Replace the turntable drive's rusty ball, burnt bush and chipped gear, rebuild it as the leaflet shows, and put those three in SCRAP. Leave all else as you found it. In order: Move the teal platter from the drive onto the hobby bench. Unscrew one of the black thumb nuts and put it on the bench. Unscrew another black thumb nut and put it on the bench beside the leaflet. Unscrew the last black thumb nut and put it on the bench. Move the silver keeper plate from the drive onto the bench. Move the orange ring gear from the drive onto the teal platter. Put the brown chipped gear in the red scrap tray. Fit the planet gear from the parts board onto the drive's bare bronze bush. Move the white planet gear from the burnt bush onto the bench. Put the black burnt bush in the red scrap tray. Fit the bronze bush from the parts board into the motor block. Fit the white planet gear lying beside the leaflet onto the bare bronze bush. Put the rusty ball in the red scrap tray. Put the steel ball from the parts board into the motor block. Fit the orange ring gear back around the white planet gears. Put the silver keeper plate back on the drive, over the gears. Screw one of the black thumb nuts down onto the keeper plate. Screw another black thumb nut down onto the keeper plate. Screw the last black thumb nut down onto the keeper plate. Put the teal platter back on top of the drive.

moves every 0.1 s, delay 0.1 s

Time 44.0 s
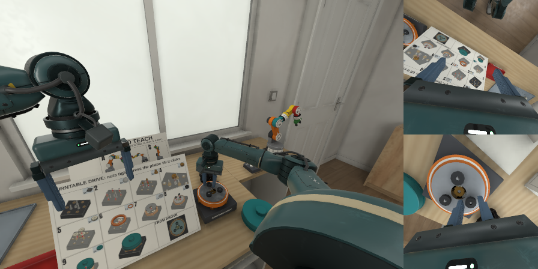C524 R509624384500600500406500535028e569569338 L447559310500600500426500433110e406520249

R500500500500502500500
R500500500500496500500
R500500500500476500494
R500500500500454500500
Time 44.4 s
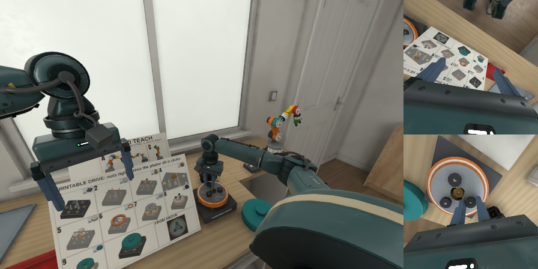C524 R508624384500600500404500527024e569569338 L447559310500600500426500433110e406520249

R500500500500442500500
R500500500500440500500
R500500500500440500500
R501500500500440500500
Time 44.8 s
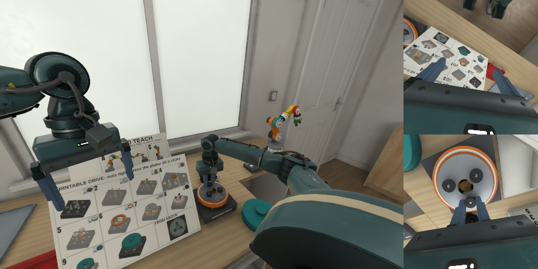C524 R508624384500600500415500447024e569569339 L447559310500600500426500433110e406520249

R501500500500440500500
R501500500501439500500
R501500500501439500500e502494501
R501500500500440500500
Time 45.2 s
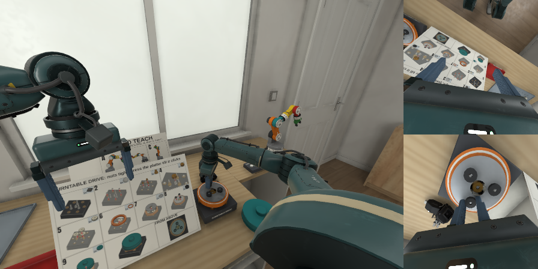C524 R508624384499600500486500401024e569567339 L447559310500600500426500433110e407520249

R501500500500440500500
R501500501501440500500
R501500501501439500500
R501500501501439500500
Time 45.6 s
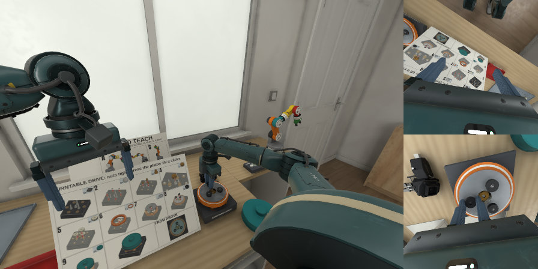C524 R508623383499600500566500425024e569567339 L447559310500600500426500433110e407520249

R501500501501440500500
R501500501501440500500
R501500502501440500500
R501500502501440500500e501495501
